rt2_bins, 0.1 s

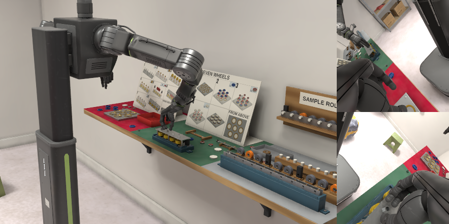R 346 -180 77, 1 -2 -100, -23 97 -2, 18, tips 13 24 105, 20 55 105, 5 55 105, -9 34 55, -18 34 49. L 313 357 181, 0 0 -100, 14 99 0, 18, tips 13 -18 104, 13 -61 106, 6 -37 62, -8 -34 55, -18 -33 50. Base. Camera -703 -1614 640, 57 78 -27, 81 -59 1

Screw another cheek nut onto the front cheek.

0 128 128 128 128 128 169 196 128 128 128 128 128 128 128 128 128 128 128 128 128 127 129 128 128 128 128 128 128 199 128 128 128 128 128 128 128 128 128 128 128 128 128 128 128 128 128 128
